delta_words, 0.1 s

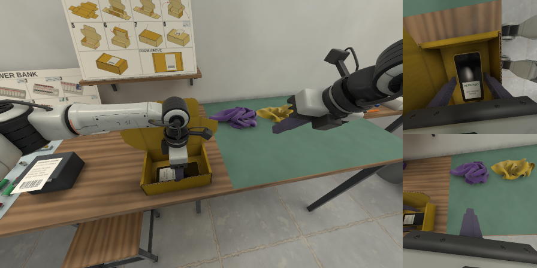R 239 276 320, -16 85 49, 99 17 2, 0. L -83 439 270, -9 100 0, 19 2 -98, 83. Base. Head 0 43. Camera 456, 0 68 73, 100 0 0

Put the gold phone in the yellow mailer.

R right 0 L up 5 near 1 tipaway 0 open 1 B500500500
